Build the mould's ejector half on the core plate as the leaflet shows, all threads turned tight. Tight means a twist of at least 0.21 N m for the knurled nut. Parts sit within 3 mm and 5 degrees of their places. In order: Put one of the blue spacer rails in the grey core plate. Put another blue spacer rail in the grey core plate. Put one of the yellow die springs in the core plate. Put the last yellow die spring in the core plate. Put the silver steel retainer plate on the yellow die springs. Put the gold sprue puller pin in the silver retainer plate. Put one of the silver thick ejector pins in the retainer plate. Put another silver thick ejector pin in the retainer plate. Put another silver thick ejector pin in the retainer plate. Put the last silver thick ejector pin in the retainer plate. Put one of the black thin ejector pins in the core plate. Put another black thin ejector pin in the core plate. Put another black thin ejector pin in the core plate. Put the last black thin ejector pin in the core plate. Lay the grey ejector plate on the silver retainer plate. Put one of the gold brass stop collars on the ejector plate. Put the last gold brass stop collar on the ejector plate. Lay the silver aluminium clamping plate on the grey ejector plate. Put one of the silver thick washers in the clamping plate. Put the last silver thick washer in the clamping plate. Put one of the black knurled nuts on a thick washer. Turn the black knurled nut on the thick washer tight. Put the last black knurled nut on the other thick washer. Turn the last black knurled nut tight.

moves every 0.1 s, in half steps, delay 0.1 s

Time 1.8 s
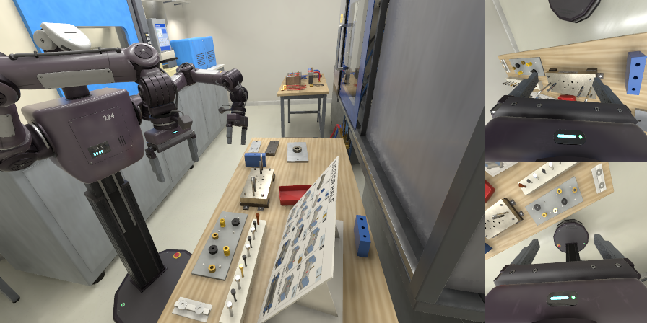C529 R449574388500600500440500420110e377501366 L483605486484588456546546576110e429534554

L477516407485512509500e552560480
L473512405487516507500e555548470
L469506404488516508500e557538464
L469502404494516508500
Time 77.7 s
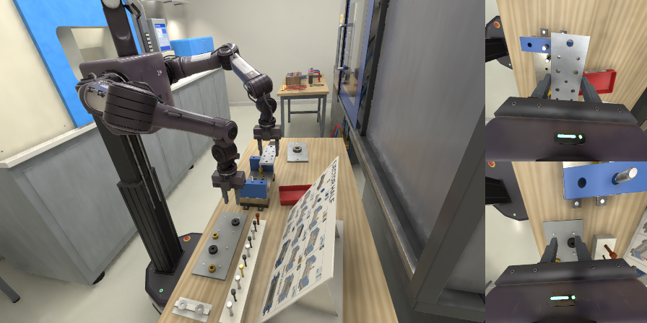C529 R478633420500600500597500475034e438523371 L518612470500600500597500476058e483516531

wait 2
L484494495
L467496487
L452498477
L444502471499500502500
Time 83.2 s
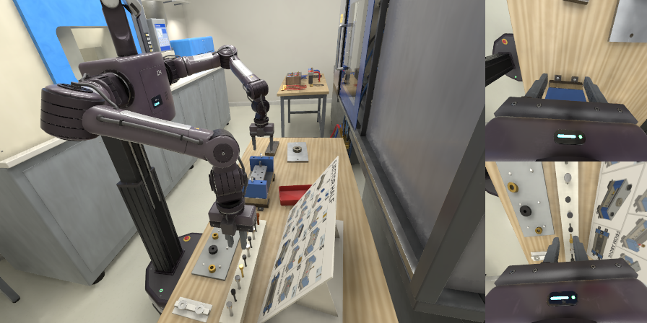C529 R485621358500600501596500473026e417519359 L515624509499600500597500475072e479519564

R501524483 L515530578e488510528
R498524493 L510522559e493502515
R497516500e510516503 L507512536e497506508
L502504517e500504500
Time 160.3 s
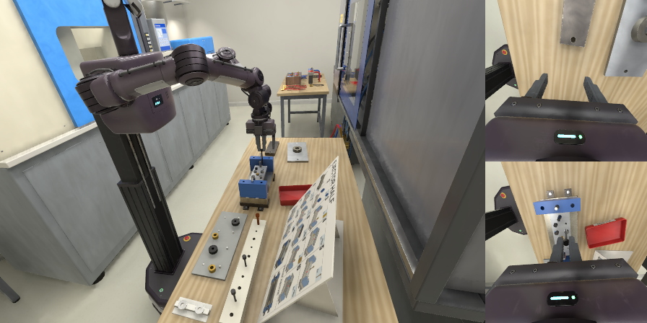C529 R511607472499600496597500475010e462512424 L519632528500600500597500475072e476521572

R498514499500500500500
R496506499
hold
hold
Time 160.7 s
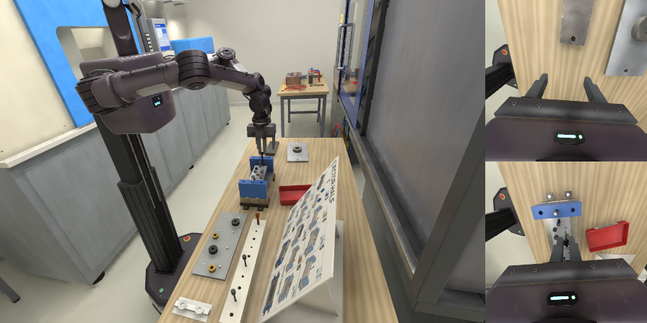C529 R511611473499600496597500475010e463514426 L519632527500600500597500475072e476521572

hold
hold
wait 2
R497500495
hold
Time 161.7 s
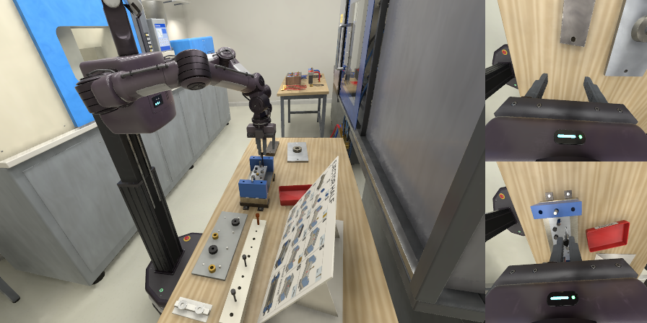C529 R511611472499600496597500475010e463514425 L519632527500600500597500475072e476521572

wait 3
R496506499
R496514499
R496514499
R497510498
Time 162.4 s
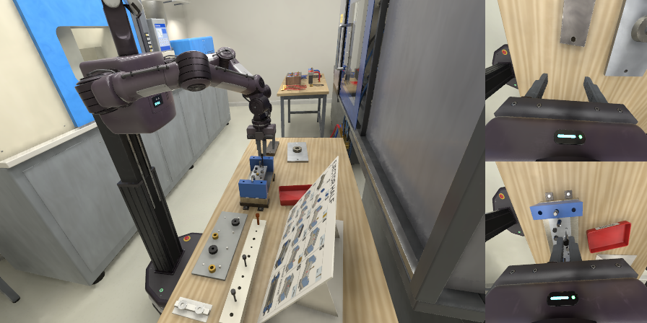C529 R511614472499600496597500475010e463515426 L519632527500600500597500475072e476521572

R497506498
R497504498
R497506498
R497506498
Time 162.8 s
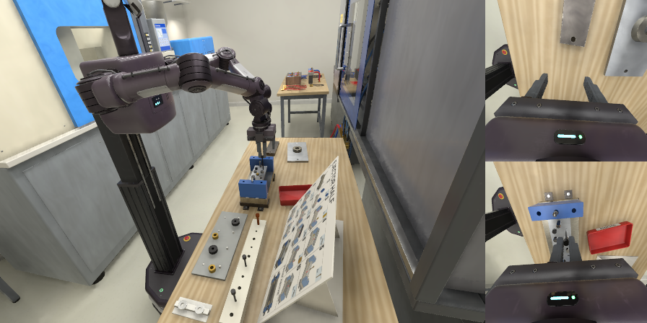C529 R511615472499600496597500475010e463516426 L519632527500600500597500475072e476521572

hold
hold
hold
R496510499
R497522498
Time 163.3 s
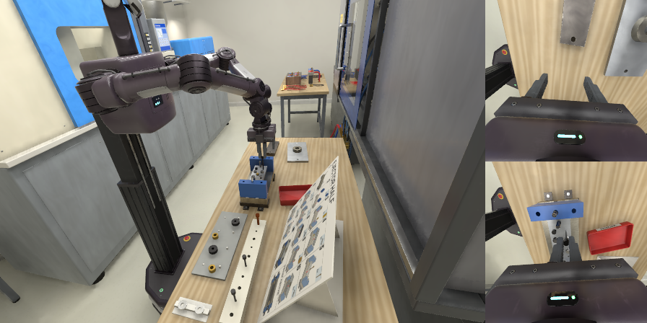C529 R511616472499600496597500475010e463517426 L519632527500600500597500475072e476521572

R497536498
R497546498
R497548498
R498542499
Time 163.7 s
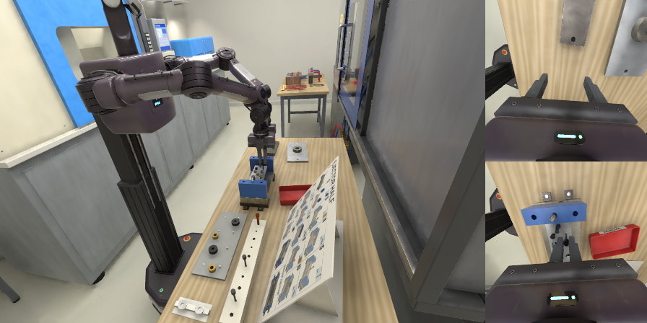C529 R511624472498600496597500475010e463522427 L519632527500600500597500475072e476521572

R497526498
R497512498
R497504498
hold
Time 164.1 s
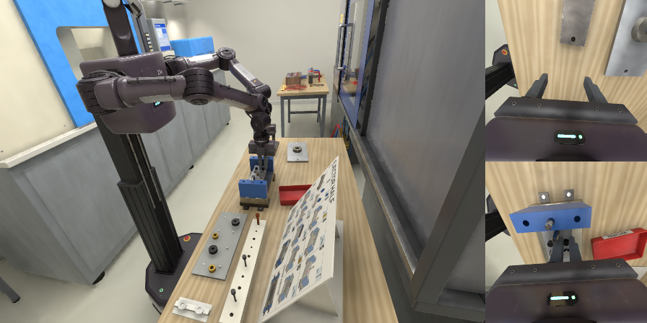C529 R511631472499600496597500475010e463526429 L519632527500600500597500475072e476521572

hold
R498498499
hold
hold
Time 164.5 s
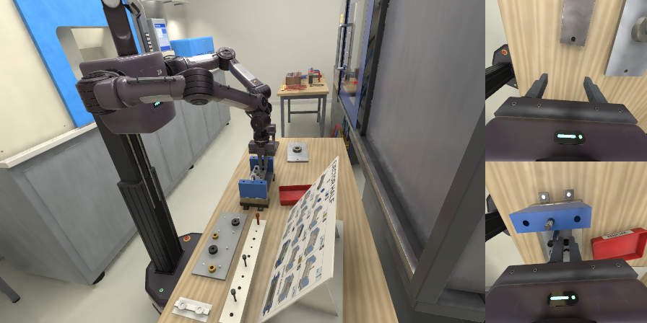C529 R511631472499600496597500475010e463527429 L519632527500600500597500475072e476521572

hold
R497498498
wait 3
R497498498500500500516
hold
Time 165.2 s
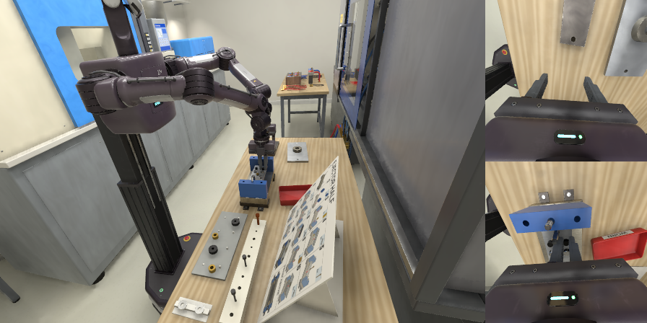C529 R511631472499600496597500475010e463527429 L519632527500600500597500475072e476521572

hold
hold
hold
R496490499
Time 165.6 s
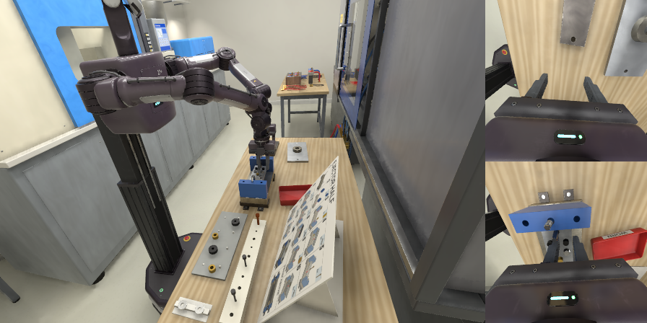C529 R511631472499600496597500475026e463527429 L519632527500600500597500475072e476521572

R496476499
R495454493
R494430485
R491432467
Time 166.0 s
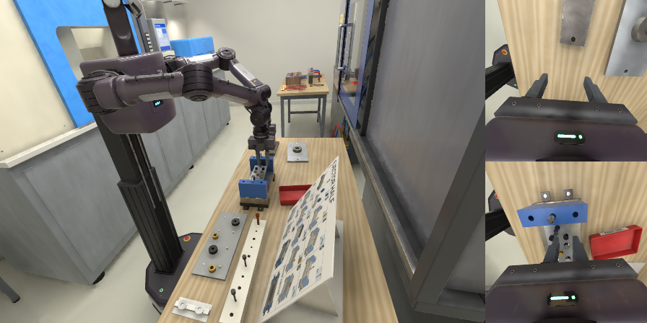C529 R511623471499600496597500475026e463523427 L519632527500600500597500475072e476521572

R483450441
R479470417
R477486400501502498500e480480415
R477494395e475484416
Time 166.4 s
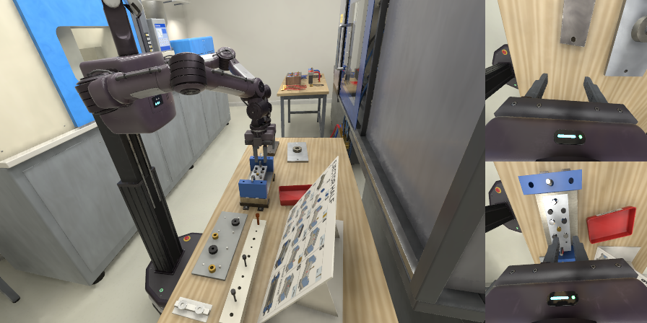C529 R508613457499600496597500475026e461515413 L519632527500600500597500475072e476521572

R475496393502500501500e469488420
R477498395502500501500e464490423
R475502396e462494429
R475506396e460498435
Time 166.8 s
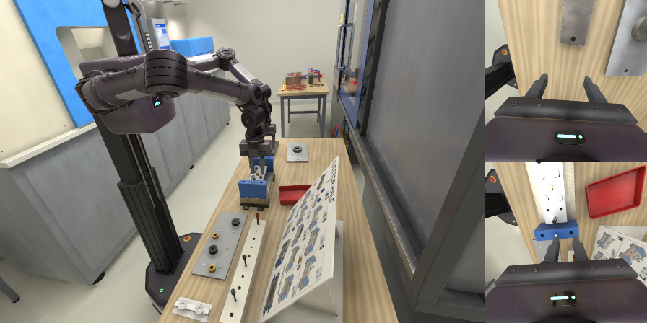C529 R503613434499600498597500474026e454511393 L519632527500600500597500475072e476521572

R477512395500502500500e459504439
R477516395e460504448
R477518395e459504452
R477516397503500500500e458512454
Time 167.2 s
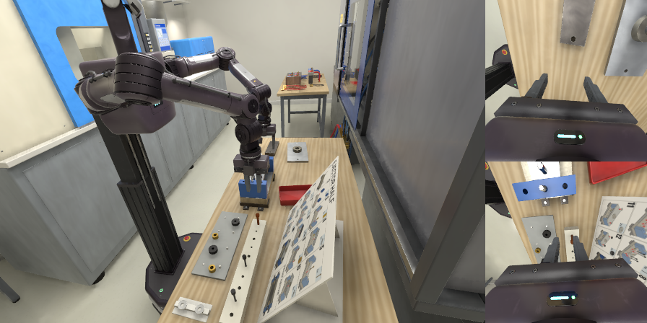C529 R498616410499600498596500474026e444511379 L519632527500600500597500475072e476521572

R477516397e456522455
R477518397e455530457
R477518397e457530464
R477518397500502500500e461520472
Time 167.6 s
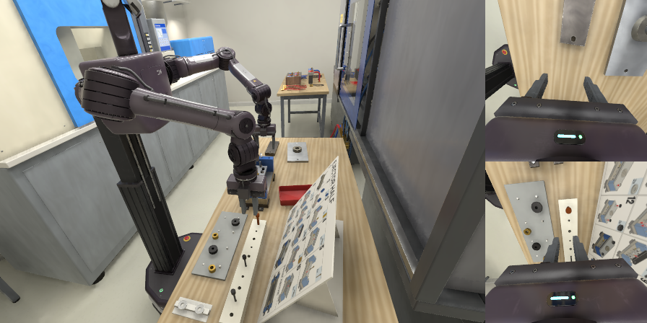C529 R494620387500600499596500474026e432515368 L519632527500600500597500475072e476521572

R477516397
R481518408
R483526425e486528486
R486534450e496530492
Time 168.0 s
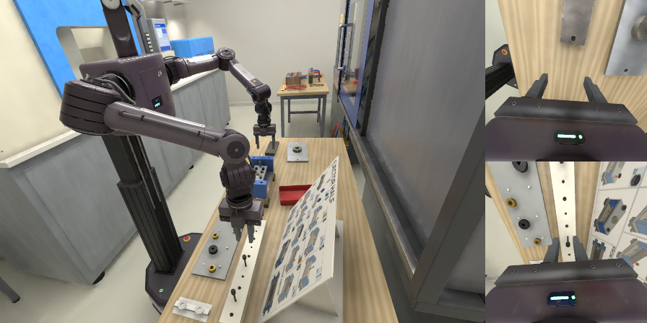C529 R490625365500600500596500473026e424519362 L519632527500600500597500475072e476521573

R490540474e511524506
R498532493e517518508
R499520502e515510507
R498510503
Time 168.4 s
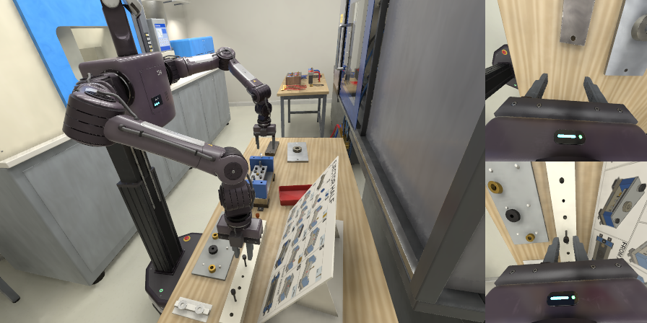C529 R488633360499600500596501473026e424524362 L519633527500600500597500475072e476521572

R498500503501502498500
R499498502
hold
hold
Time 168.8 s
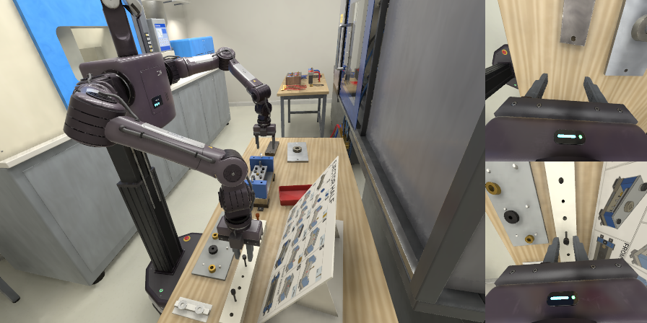C529 R488634360500600500596500472026e424525362 L519632527500600500597500475072e476521572

hold
R498498503
R498498506
R498496506
hold
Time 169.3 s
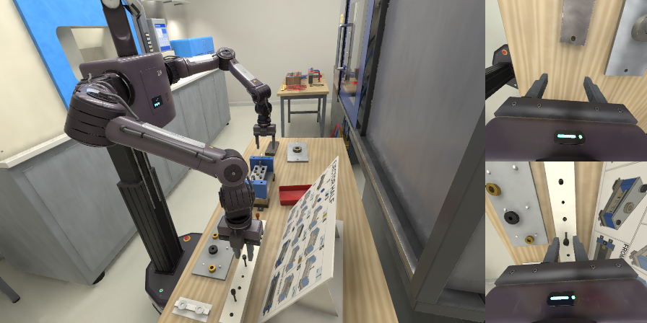C529 R488634361500600500596500472026e424525362 L519632527500600500597500475072e476521572

R499498502
hold
R498498503500498500474
hold
R497498500
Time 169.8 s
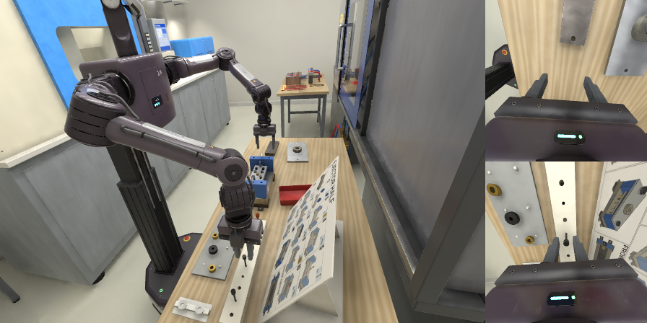C529 R488634361500600500596500473026e424525362 L519632527500600500597500475072e476521572

hold
hold
hold
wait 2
R499484502
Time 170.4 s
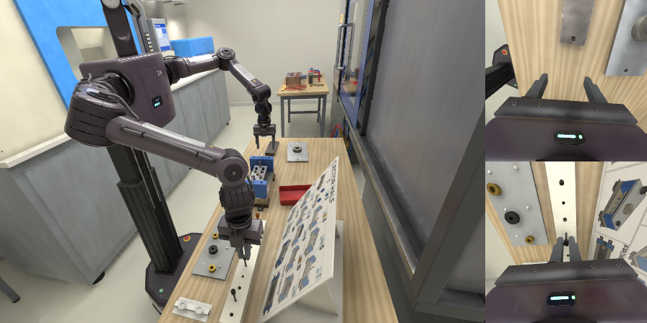C529 R488634361500600500596500473010e424525362 L519632527500600500597500475072e476521572

R498464503
R498438503
R497420508
R500420526
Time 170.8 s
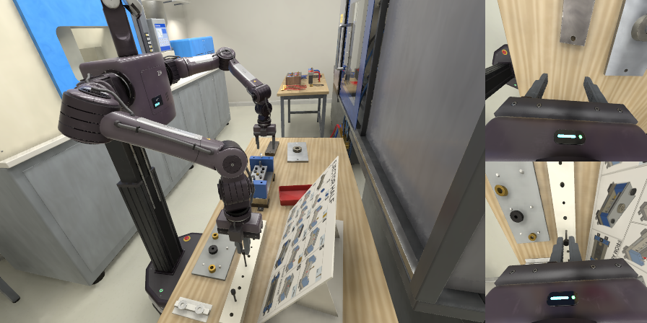C529 R488626361500600500596500473010e422522361 L519632527500600500597500475072e476521572

R502432545
R505452571499500502500
R507466590e532482518
R507474600499500502500e535480520
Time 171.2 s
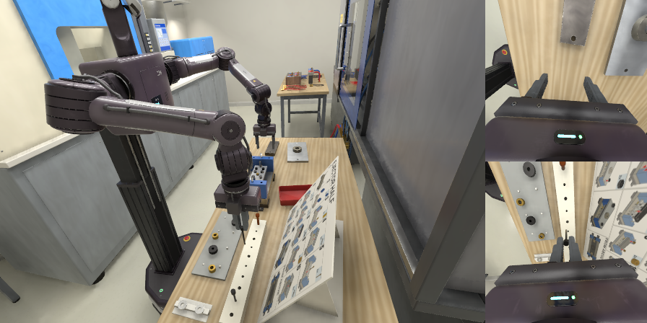C529 R489612370500600500596500473010e420517360 L519632527500600500597500475072e476521572

R508476603
R506476602499498502500
R507474600e550474537
R507476600e552470544
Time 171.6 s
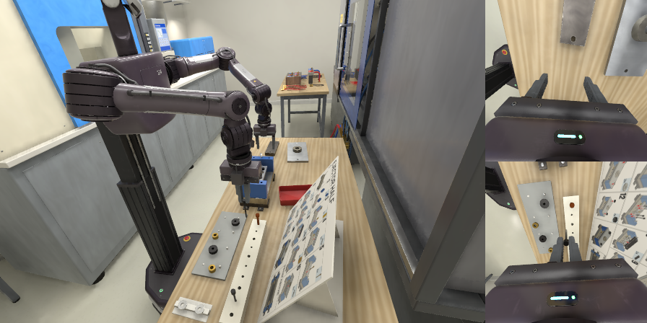C529 R492606393499600499596500473010e428513365 L519632527500600500597500475072e476521572

R509476601500498500500e553470549
R509476601e552472554
R507474600498500499500e551478558
R506478599e550482563
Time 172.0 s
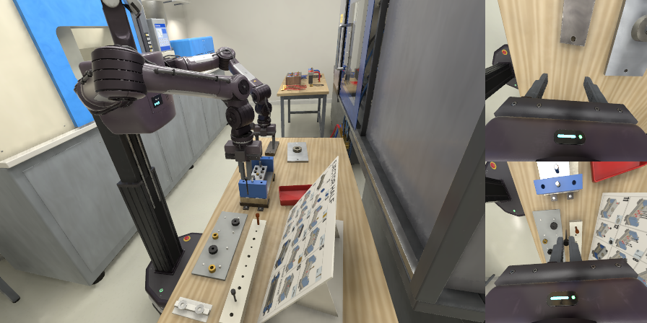C529 R494601415499600498597501474010e439506375 L519632527500600500597500475072e476521572

R506482599500498500500e548476571
R508494596e547486573
R506510592e547506573
R506530579500500500500
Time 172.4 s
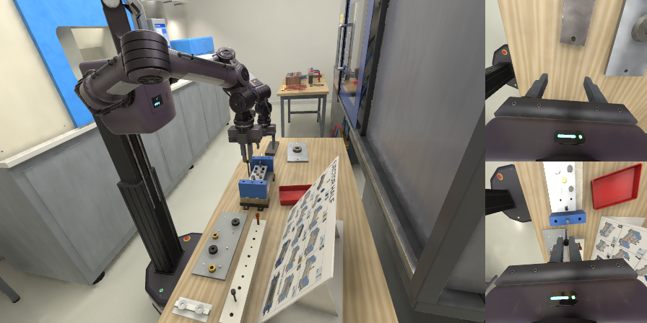C529 R496598437499600497597500475010e449502389 L519632527500600500597500475072e476521572

R504544562
R502544540500500500500
R499540517
R496528505
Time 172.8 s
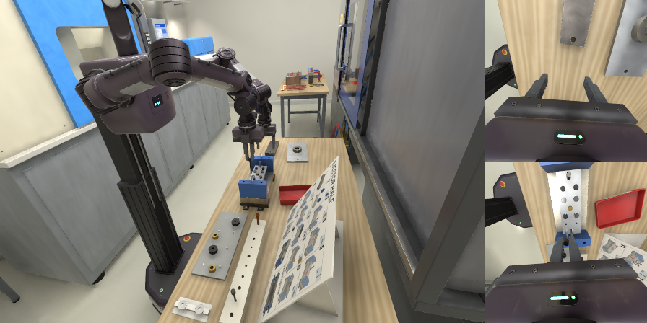C529 R498607452498600496597501475010e456507401 L519633527500600500597500475072e476521572

R496516499
R497506498
hold
hold
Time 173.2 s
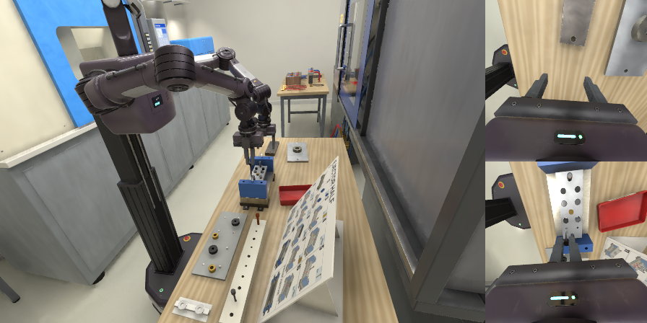C529 R498611453499600496597501475010e457510402 L519632527500600500597500475072e476521572

hold
hold
R495500496
R497500495
R497500495
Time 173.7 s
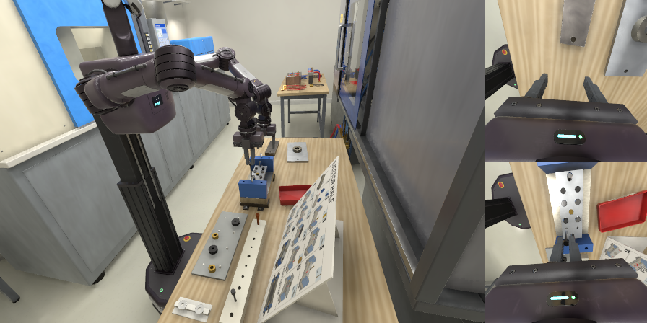C529 R498611452498600496597501475010e457510402 L519632527500600500597500476072e476521572

hold
R497498498
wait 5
R497506498
R497514498
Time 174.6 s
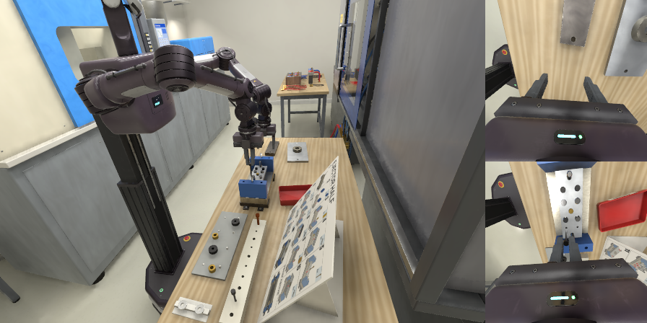C529 R498611452498600496597501475010e457510401 L519632527500600500597500475072e476521572

R498514499
R498508499
R496506499
R496506499
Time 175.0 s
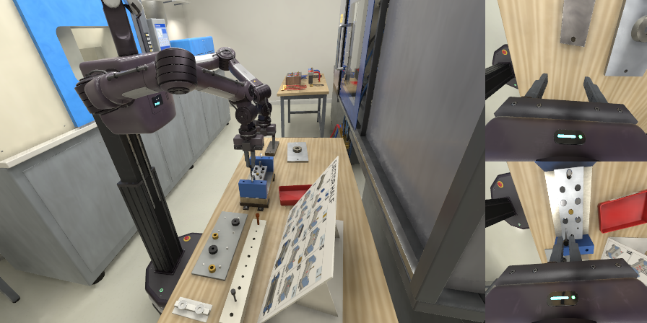C529 R498614452498600496597501475010e458512402 L519632527500600500597500475072e476521572

R498506499
R498504499
hold
R496500499
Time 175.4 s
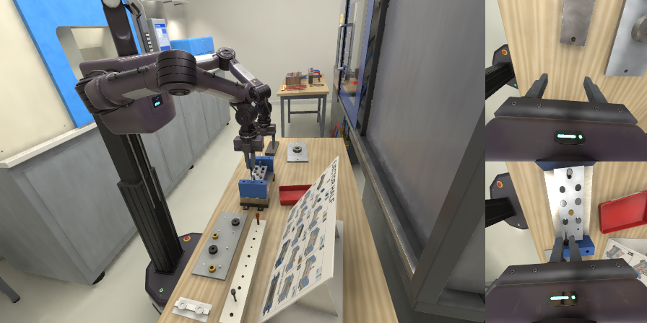C529 R498616452498600496597501475010e458512402 L519632527500600500597500475072e476521572

hold
hold
R497510498
R497522498
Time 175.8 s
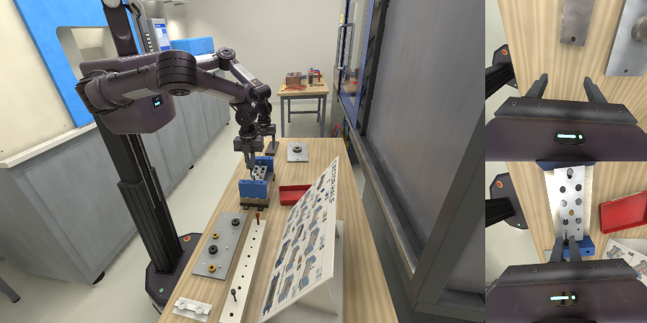C529 R498616452499600496597500475010e458513402 L519632527500600500597500475072e476521572

R497536498
R497546498e507524511
R496550499e507524513
R497542500
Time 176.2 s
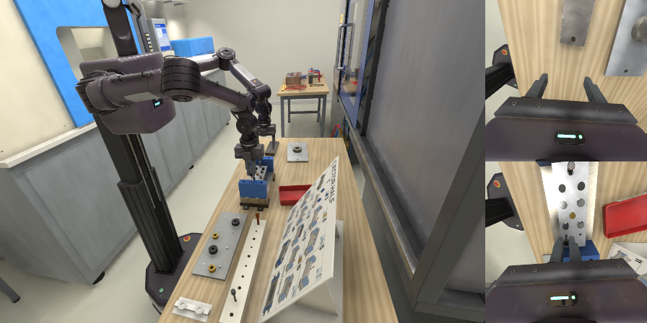C529 R497625452498600496597501475010e459517403 L519633527500600500597500475072e476521572

R497528500
R497512498
R497504498
hold
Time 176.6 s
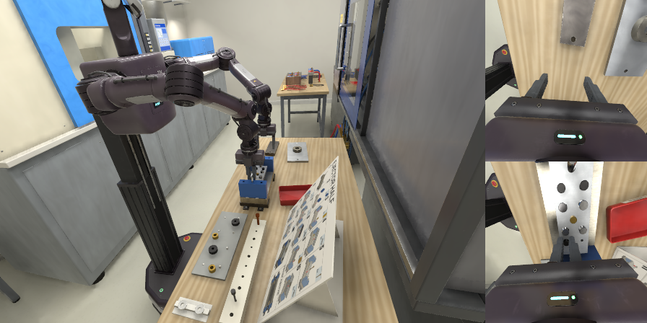C529 R497630452498600496597501475010e460521405 L519632527500600500597500475072e476521572

hold
R497502498500498500516
hold
hold
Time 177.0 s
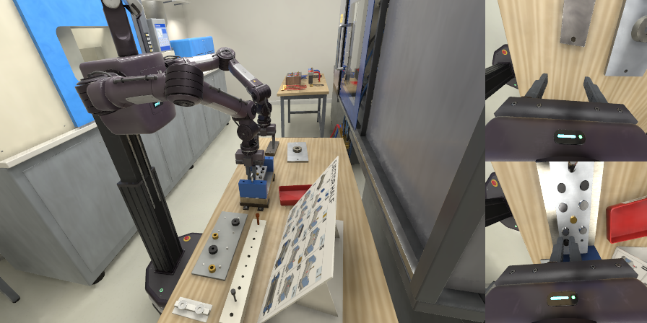C529 R497630452498600496597501476010e460521405 L519632527500600500597500475072e476521572

hold
hold
hold
R497496498
R497482498
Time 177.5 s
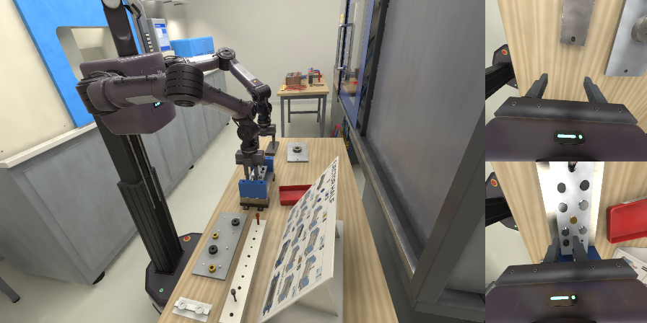C529 R498631452499600496597500476026e460521405 L519632527500600500597500475072e476521572

R497464498
R496442486
R494428469
R489436443503502500500
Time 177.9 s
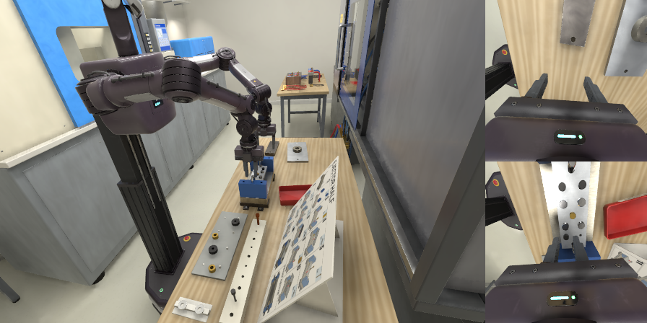C529 R497623451499600496597500476026e458516402 L519633527500600500597500475072e476521572

R487454420e466466440
R485478404
R482498397
R482510394
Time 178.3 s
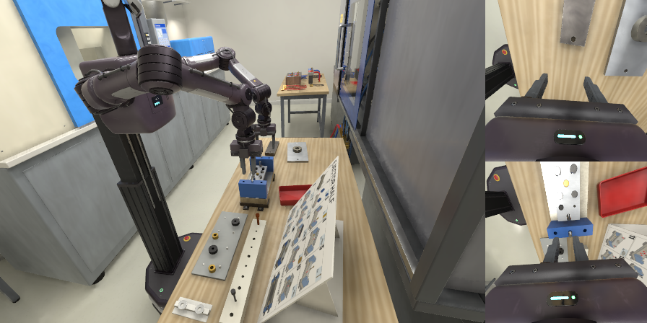C529 R495613435499600497597500475026e450509388 L519632527500600500597500475072e476521572

R485510394e457498448
R484510395500502500500e454508448
R481512395e450524445
R482512394e450526450
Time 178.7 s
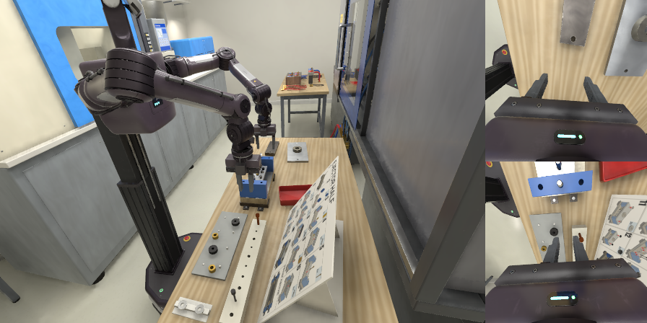C529 R492615411499600498597501475026e439509375 L519632527500600500597500475072e476521572

R483512392501500498500e451524459
R484512395e453524463
R482512397500502500500e461526472
R482512397e466522478
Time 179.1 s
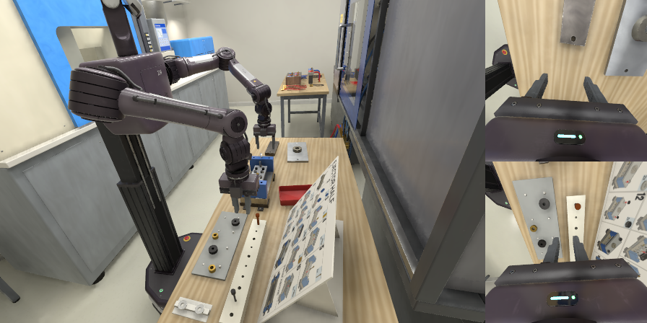C529 R488618387499600499597500474026e427515364 L519632527500600500597500475072e476521572

R482514397
R485510396
R485510396501500498500
R484512398501502498500e488520493
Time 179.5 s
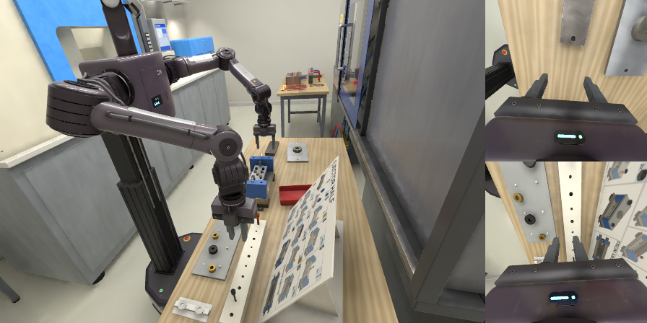C529 R485622364499600499596501474026e419519359 L519632527500600500597500475072e476521572

R483514399
R487518413
R489524433e519526505
R493532461
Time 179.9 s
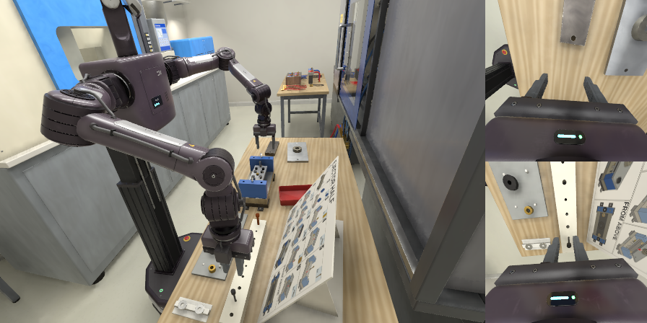C529 R482625341499600500596501473026e417522358 L519632527500600500597500475072e476521572

R494536485
R497528498
R499516502
hold
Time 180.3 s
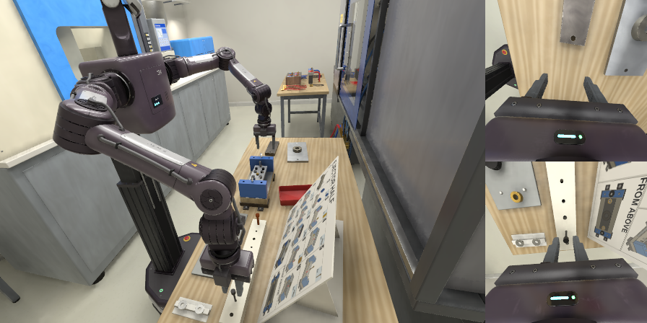C529 R481633335499600500596501473026e419527359 L519632527500600500597500475072e476521572

hold
R498498503
hold
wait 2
R498496506
